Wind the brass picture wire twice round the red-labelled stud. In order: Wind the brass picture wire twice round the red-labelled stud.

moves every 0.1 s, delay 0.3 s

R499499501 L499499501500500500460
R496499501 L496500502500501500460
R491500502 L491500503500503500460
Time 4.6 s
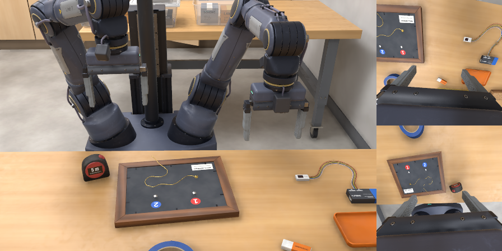C530 R461598445500600500400500493110e412560503 L550616436500600500600500507110e544562514

R480500502 L482502505500506500500
R468499503 L472504508500510500460
R457499503 L459509511500513500460
R453499504 L449512513500515500460
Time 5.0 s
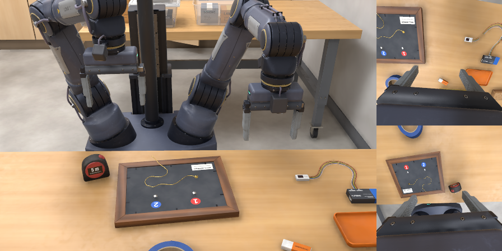C530 R458599445500600500400500493110e410559504 L547617437500600500600500503086e544562515

R450499503 L441518515500517500460
R449499503 L437521516500518500473
R451500503 L436525517500518500500
R457500504 L439526516500517500500
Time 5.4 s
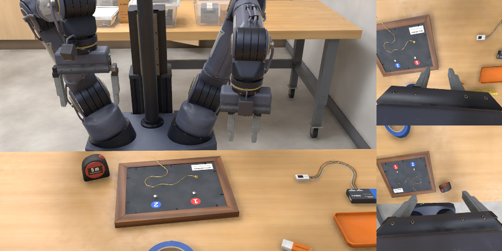C530 R440598446500600500400500493110e400558512 L528622442500600500598500482029e541560519

R466499503 L442528515500517501500
R477499502 L445529514500517501500
R488499501 L449530513500517501500
R495500501 L454531513500517500500
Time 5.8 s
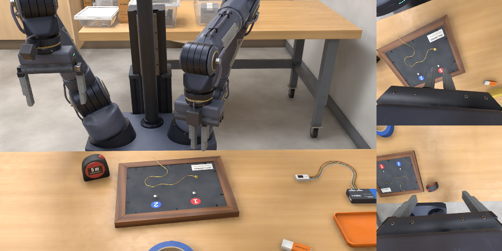C530 R422599447500600500400500493110e394557519 L502633448501600500591500458016e537559516

L459531512500517500500
L465529510499517501500
L475525507499516501500
L483521505500514501500
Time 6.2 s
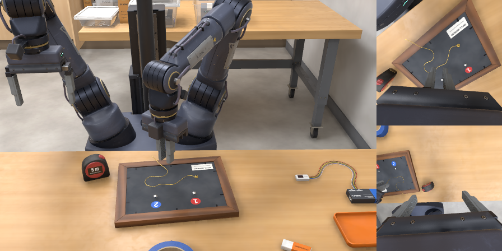C530 R418599447500600500400500493110e394557520 L483646453501600501578500437016e530561509

L490515503500511500500
R501499501 L495510502500507500500
L498505502500504500500
hold
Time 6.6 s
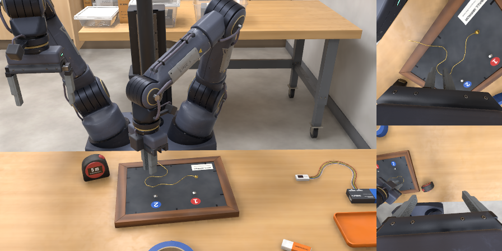C530 R418599447500600500400500493110e394557520 L475655455500600500564500423016e526563504

hold
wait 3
R501499502 L501498501
hold
hold
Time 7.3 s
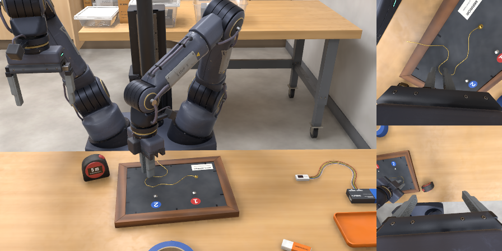C530 R418599447500600500400500493110e394557519 L474657455500600500561500421016e525563503

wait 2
L501502501
L501504501
L501505501
L500504501
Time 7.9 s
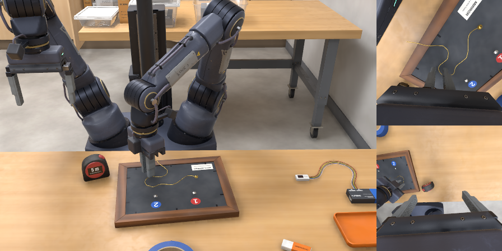C530 R419599447500600500400500493110e394557520 L474656455500600500561500421016e525563503

L500504501500501500500
L501504501
L501504501
L501504501
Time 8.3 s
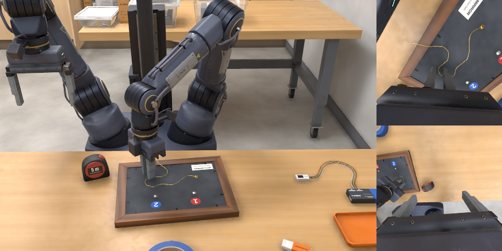C530 R418599447500600500400500493110e394557520 L474658455500600500561500421016e525564502

L500504501
L500499501
hold
hold
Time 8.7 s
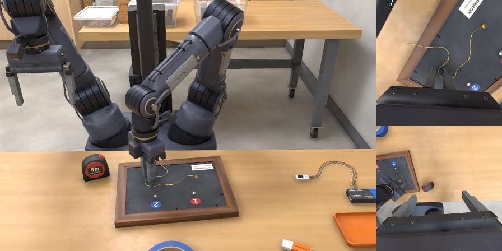C530 R419598448500600500400500493110e394557520 L474660455500600500560500420016e525564502

hold
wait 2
L501500501500500500484
hold
hold
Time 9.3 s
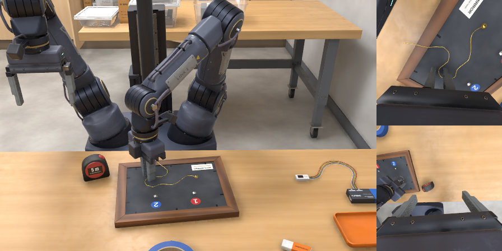C530 R418599447500600500400500493110e394557520 L474660455501600501560500420016e525564502

hold
L500500501
hold
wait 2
L500500501499500501500
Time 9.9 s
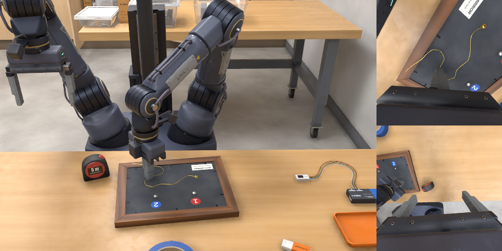C530 R419599448500600500400500493110e394557520 L474660455501600501560500420000e525564502

hold
hold
L500495500500502500500
L500490500500503500500
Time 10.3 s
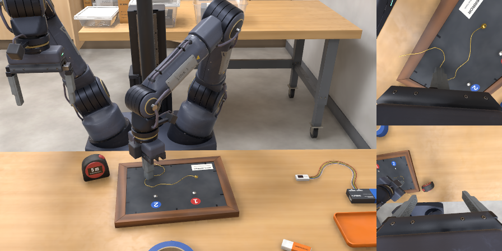C530 R419599447500600500400500493110e394557520 L474660455500600500560500420000e525564502

L499483498500495500500
L498478495500483500500
L496480489499468501500
L495485484498456503500
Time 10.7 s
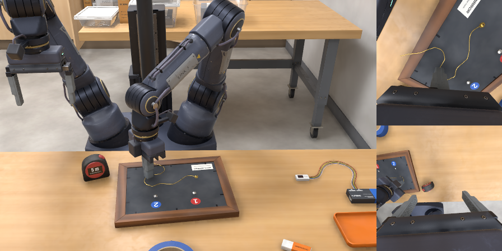C530 R418599447500600500400500493110e394557520 L474657455500600500559500419000e526563503

L496492479498449505500
L498496474497447506500
L500499471497446508500
L502500469496445511500
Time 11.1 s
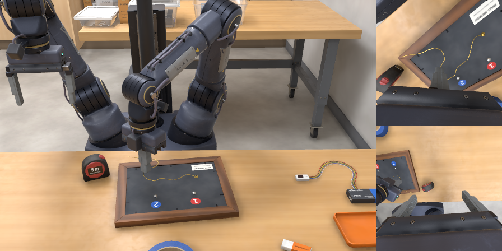C530 R418599447500600500400500493110e394557520 L472650449498600498590501457000e522562505

L505499468496446514500
L508499468497446516500
L512501467499446518500
L515505468501447520500
